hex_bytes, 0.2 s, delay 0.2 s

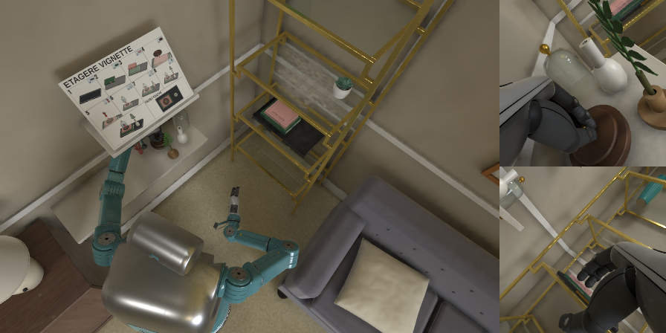R -3 1382 516, 9 68 72, 8 -73 68, 53, tips 15 13 124, 21 80 125, 4 81 125. L -421 1309 804, 10 99 4, -56 8 -83, 0, tips 15 -40 124, 21 -51 125, 4 -54 125. Base. Camera 2169, 5 89 44, 100 -5 0

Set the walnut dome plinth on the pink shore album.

80080080080080080072680080080080080080080080080085A8C57E580B7EE72EFFF800800800800800800800800800800800800
